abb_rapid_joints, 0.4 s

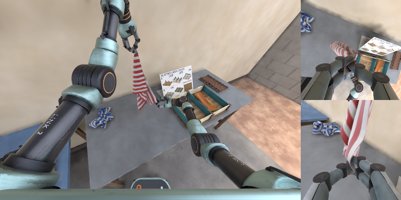R joints 35 0 47 63 -64 -12, 676 -52 210, 38 80 -46, 92 -30 25, 0, tips 0 -4 145, 12 2 147, -12 0 146. L joints 87 -12 45 3 -113 144, 707 89 626, 31 -12 -94, 61 -74 29, 0, tips 0 3 144, 12 -3 147, -12 2 146. Torso joints 872. Base. Head 0 48. Camera 131 0 852, 67 0 -74, 0 -100 0
T_ROB_R: MoveAbsJ [34.8,0.2,46.9,63.4,-63.6,-12.0], vmax, fine, tool0;
T_ROB_R: g_MoveTo 0.0;
T_ROB_R: Set_thumb [0.0,-4.0,145.4];
T_ROB_R: Set_index [11.5,2.5,147.1];
T_ROB_R: Set_middle [-11.5,0.5,146.2];
T_ROB_L: MoveAbsJ [87.4,-12.3,44.9,2.5,-113.1,144.5], vmax, fine, tool0;
T_ROB_L: g_MoveTo 0.0;
T_ROB_L: Set_thumb [0.0,2.8,143.7];
T_ROB_L: Set_index [11.5,-2.8,146.7];
T_ROB_L: Set_middle [-11.5,1.9,145.5];
Set_torso [872.0];
Set_base [0.0,0.0,0.0];
Set_head [0.0,48.0];

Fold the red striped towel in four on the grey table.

T_ROB_R: MoveAbsJ [34.1,2.2,53.6,59.0,-68.6,-17.7], vmax, fine, tool0;
T_ROB_R: Set_thumb [0.0,25.7,124.8];
T_ROB_R: Set_index [11.5,-22.7,132.0];
T_ROB_R: Set_middle [-11.5,-21.7,132.9];
T_ROB_L: MoveAbsJ [81.7,-11.0,54.6,1.1,-113.2,128.0], vmax, fine, tool0;
T_ROB_L: Set_thumb [0.0,-22.7,126.6];
T_ROB_L: Set_index [11.5,21.2,132.7];
T_ROB_L: Set_middle [-11.5,21.0,132.9];
Set_base [0.1,0.1,0.0];
